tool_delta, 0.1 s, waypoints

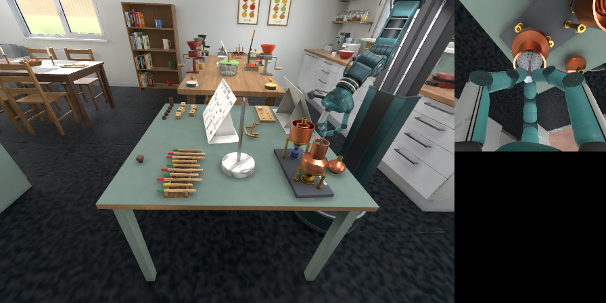R 380 328 622, -3 100 -1, 89 3 45, 7, tips 0 -14 149, 9 5 148, -9 5 148. Base. Camera 594, 2 57 82, 100 -4 0

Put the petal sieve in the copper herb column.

R500500504500500500498t500523485i485484486m516483485
